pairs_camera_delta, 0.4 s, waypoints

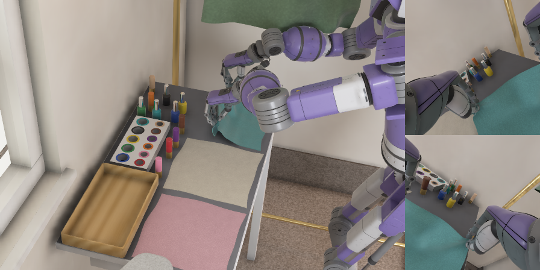R 91 -174 2140, -16 75 65, -95 -29 10, 0, tips 15 34 124, 22 49 125, 4 47 126, -13 47 121. L 41 -54 1989, -16 74 65, 95 28 -9, 0, tips 18 -37 124, 22 -50 126, 4 -45 124, -13 -47 122. Base. Camera 1281, 4 -78 -63

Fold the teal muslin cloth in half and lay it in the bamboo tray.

R: position x=+6 y=+12 z=+7 rotation rx=+0.2 ry=-0.1 rz=+0.2 thumb thumb_x=+1 thumb_y=+13 thumb_z=-4 index index_x=-1 index_y=-9 index_z=-3 middle middle_x=+1 middle_y=-5 middle_z=-2 | L: position x=+7 y=+12 z=+7 rotation rx=+0.2 ry=-0.2 rz=+0.3 thumb thumb_x=-1 thumb_y=-12 thumb_z=-4 index index_x=-2 index_y=+10 index_z=-4 middle middle_x=+0 middle_y=+4 middle_z=-3 ring ring_x=+0 ring_y=+0 ring_z=+0 | base forward=+0 left=+0 turn_left=+0.0
